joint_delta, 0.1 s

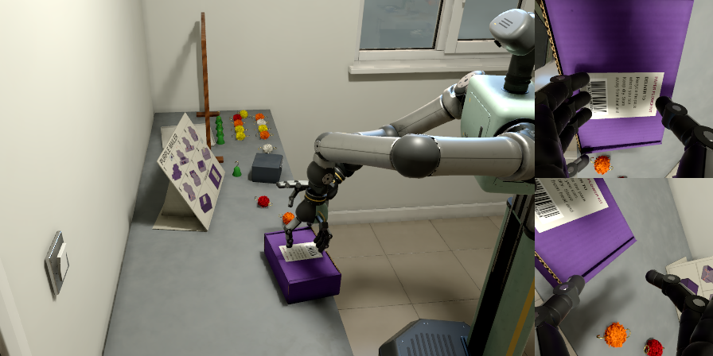R joints 43 23 -55 105 -39 -56 109, 629 49 136, 68 39 -62, 72 -18 67, 68, tips 0 -53 144, 23 103 129, 0 32 147, -23 102 129. L joints 103 30 -116 90 -69 3 -13, 608 198 120, 14 5 -99, 95 29 14, 72, tips 0 45 145, 23 -45 146, 0 -45 147, -23 -44 147. Torso joints 739. Base. Camera 626 1351 981, 7 -87 -49, -100 -9 1

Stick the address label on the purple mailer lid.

R495532560538404515554490t500515501i500500500m500503500r500500500 L510543504636500427546503t500502500i500499500m500499500r500499500 B500500500
